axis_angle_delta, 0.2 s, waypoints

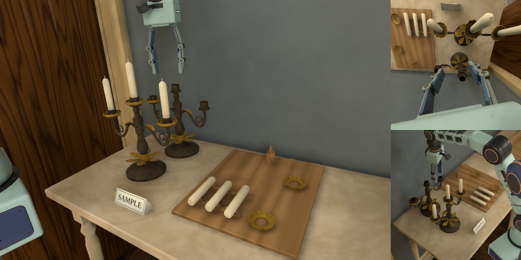R 558 134 324, 1 0 -100, -54 84 0, 71. Camera 74 -523 428, 61 70 -37, 73 -68 -8

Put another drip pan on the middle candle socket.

position: 1.1 -5.1 -1.3; rotation: 0.01 0.04 -1.00 7.5
